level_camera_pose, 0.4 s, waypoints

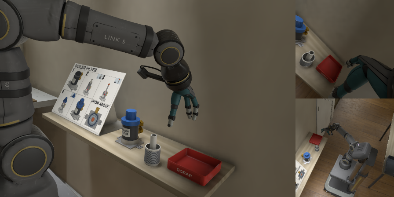R 106 197 566, 0 100 0, 69 0 73, 81, tips 13 -10 103, 18 89 104, 3 90 105. Base. Camera 407, 2 25 97, 100 -7 0
R526549392500600500569500573081t500500500i500500500m500500500 B500500500

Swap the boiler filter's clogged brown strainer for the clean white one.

R527549392 B559499500
